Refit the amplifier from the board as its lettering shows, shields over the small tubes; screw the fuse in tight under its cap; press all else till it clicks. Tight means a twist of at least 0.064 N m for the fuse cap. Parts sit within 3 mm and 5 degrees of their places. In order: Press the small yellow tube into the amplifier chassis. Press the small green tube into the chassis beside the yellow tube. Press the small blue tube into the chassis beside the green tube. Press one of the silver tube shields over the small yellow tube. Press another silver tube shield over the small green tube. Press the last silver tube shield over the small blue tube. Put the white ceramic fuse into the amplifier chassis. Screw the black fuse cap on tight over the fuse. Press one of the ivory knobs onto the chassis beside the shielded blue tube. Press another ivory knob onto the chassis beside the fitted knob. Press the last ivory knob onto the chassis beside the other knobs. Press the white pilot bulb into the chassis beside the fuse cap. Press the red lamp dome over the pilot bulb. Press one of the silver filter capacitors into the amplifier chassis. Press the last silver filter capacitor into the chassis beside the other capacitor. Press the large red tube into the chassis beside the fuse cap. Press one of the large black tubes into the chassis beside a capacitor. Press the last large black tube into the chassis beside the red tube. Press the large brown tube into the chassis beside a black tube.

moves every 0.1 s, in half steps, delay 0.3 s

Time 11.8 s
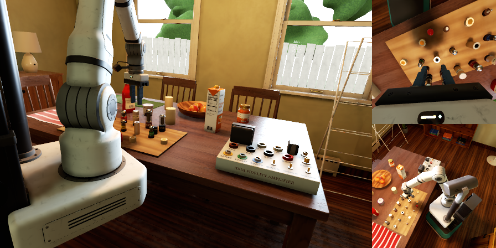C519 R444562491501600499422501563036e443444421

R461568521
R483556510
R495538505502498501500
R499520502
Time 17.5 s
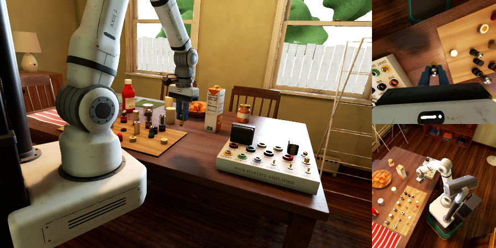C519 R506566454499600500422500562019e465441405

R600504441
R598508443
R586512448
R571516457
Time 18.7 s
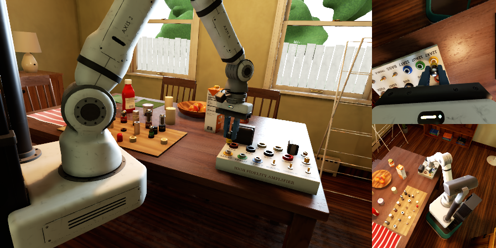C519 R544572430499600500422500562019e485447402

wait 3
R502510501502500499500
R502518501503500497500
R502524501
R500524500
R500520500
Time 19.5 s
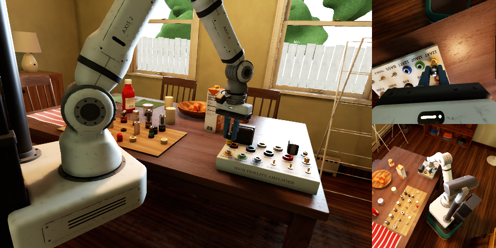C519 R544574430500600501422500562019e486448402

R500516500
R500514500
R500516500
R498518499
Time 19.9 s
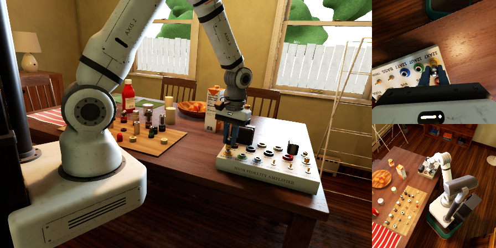C519 R544579431501600501422500562019e489449403

R498520499
R499522498
hold
hold
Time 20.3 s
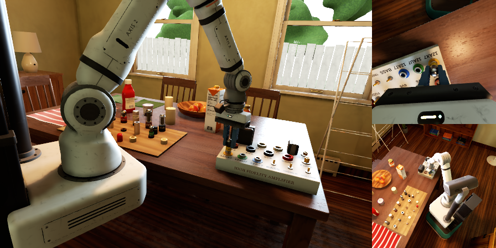C519 R544580431501600501422500562019e490450404

R499510498
R499498498
R497496497
hold
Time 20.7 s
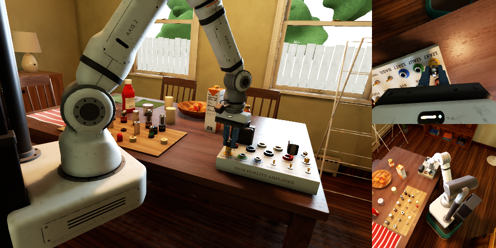C519 R544580431501600501421500562019e490450404

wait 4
R497498497500502500512
R497500497
hold
hold
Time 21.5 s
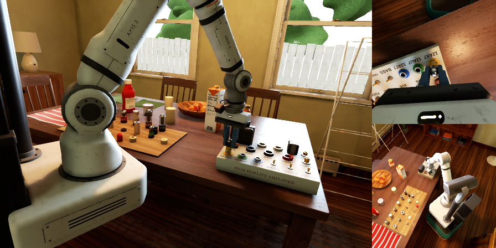C519 R544580431501600501422500562019e490450404

hold
hold
R500484500
R502470501
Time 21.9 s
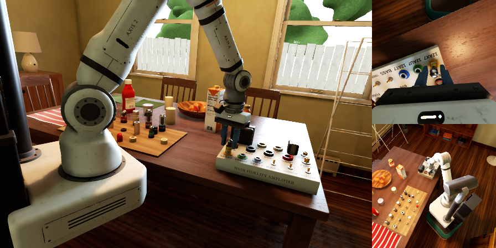C519 R544580430501600501422500563031e490450404

R500458500
R495456503500500500505
R472462520
R444474539500502500500
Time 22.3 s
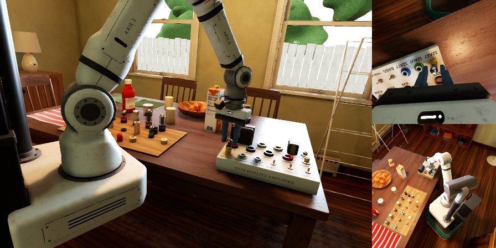C519 R544575430501600501422500563031e487448402

R424484553499506502500
R415492558499508502500
R412496562499508502500
R412498562500510500500
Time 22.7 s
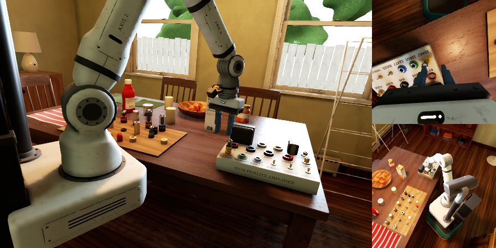C519 R534569438501600501423500564036e478444402

R412500562502510501500
R412500562501510502500
R410500561501510502500
R410500561499512502500
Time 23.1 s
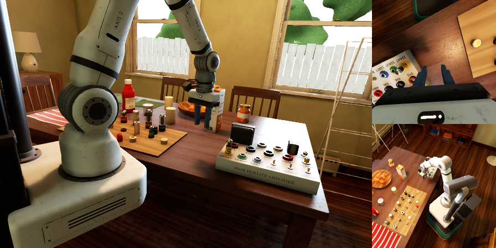C519 R515568451502600501428501569036e469442406

R410500561499512502500
R411504564501510502500
R412508562501508502500
R412510562501508502500
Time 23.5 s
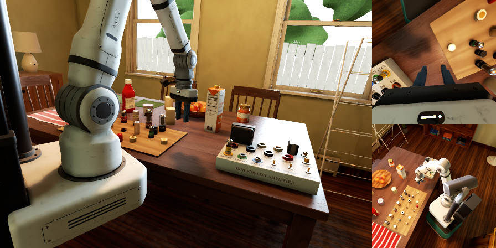C519 R496568464501600500434501575036e462442410

R414516562502508501500
R416526559500508500500
R434540547
R454548534501502502500
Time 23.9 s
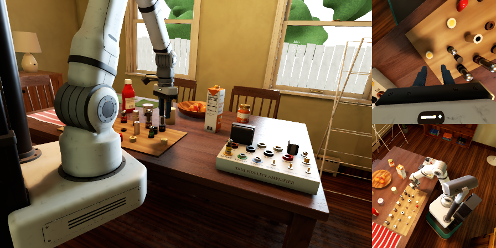C519 R478570477501600501438500579036e456443417

R477544517
R492532506
R500516500
hold
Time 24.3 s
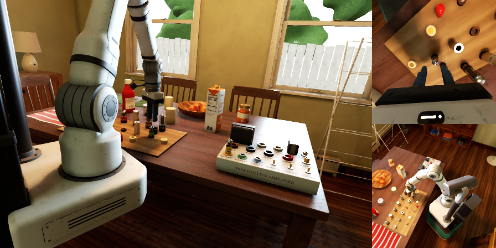C519 R467579485500600500440500580036e454448428

hold
R500500500
hold
hold
hold
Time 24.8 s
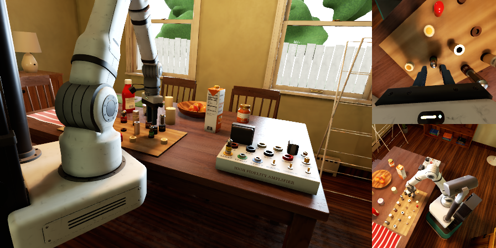C519 R467581485500600501440499580036e454449429

R499510498
R499522496
R499534498
R500540500
R500534500
R500522500
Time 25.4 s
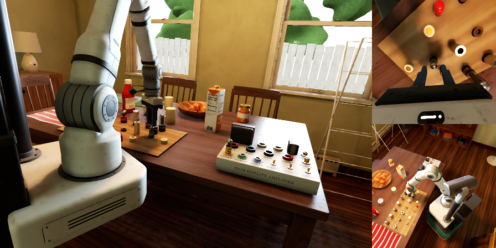C519 R467585484500600501440499580036e455451432

R501510498
hold
hold
R500498500500500500464
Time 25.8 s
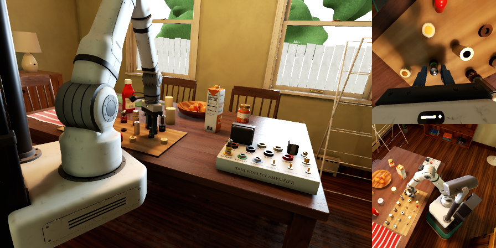C519 R467591484500600501440499580036e456453436

hold
hold
hold
hold
hold
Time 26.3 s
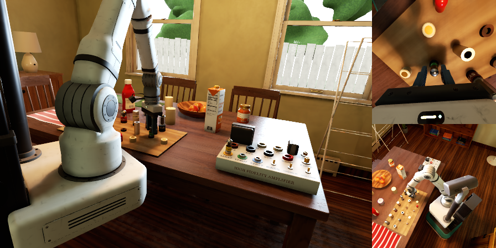C519 R467591484500600501440499580027e456453436

hold
hold
R500482500
R500462500
R505434497
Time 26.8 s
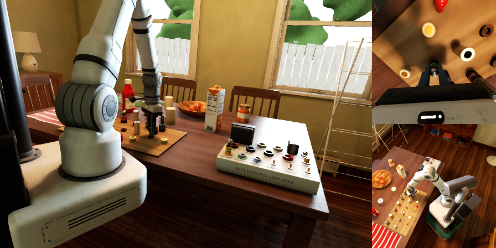C519 R467591484500600501440499580019e456453436

R512414493
R528406480500502500500
R546414466498504499500
R567436456498506499500
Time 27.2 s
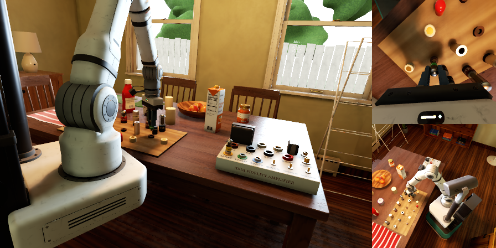C519 R468578484500600501440499580019e454447426

R582460447500506500500
R589482443500506500500
R592494441498508499500
R592502439499508498500
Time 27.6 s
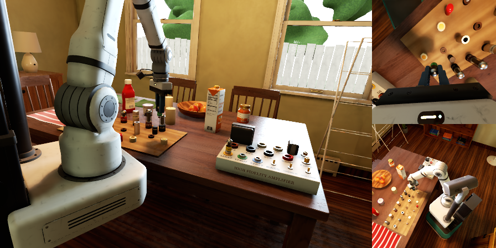C519 R481564475500600501443499582019e456441411

R595502438499510498500
R595500438499510498500
R594502440498510499500
R592502439498510499500
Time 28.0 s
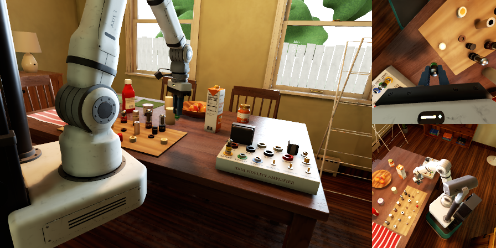C519 R501563462500600501448499586019e461441406

R594502440501510498500
R594502440501508498500
R594502440499508498500
R594500440498508499500
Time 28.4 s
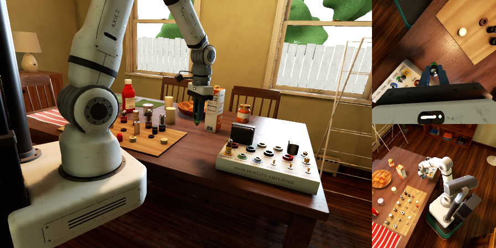C519 R521563449500600501455499589019e469441403

R594502440498508499500
R594504440499508498500
R589510443499506498500
R569530456
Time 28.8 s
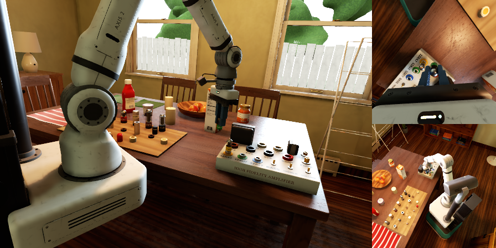C519 R540563435500600501460499592019e478444401

R545550470500502500500
R522550487
R507536496
R500518500
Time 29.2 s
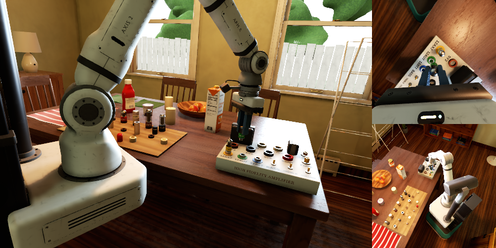C519 R555569426500600500463500593019e490449400

hold
hold
R500500500
hold
